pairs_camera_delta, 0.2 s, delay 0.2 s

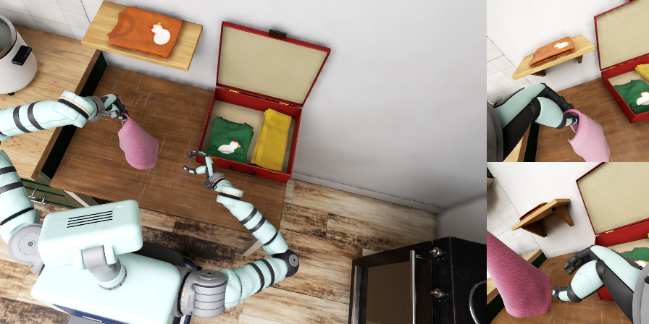R -192 -3 1116, -95 -13 27, 23 -89 40, 36, tips 13 15 104, 17 63 105, 4 63 105. L -358 -138 963, 27 43 86, 9 88 -47, 0, tips 12 -33 105, 18 -43 106, 4 -39 104. Base. Camera 2036, 12 -38 -92

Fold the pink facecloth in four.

R: position x=+0 y=+0 z=+0 grip=+1 index index_x=+0 index_y=+1 index_z=+0 middle middle_x=+0 middle_y=+0 middle_z=+0 | L: position x=-2 y=-6 z=+2 rotation rx=-2.1 ry=-7.4 rz=-0.2 grip=+1 thumb thumb_x=+5 thumb_y=-33 thumb_z=-18 index index_x=-4 index_y=+22 index_z=-12 middle middle_x=+0 middle_y=+9 middle_z=-5 | base forward=+0 left=+0 turn_left=+0.0
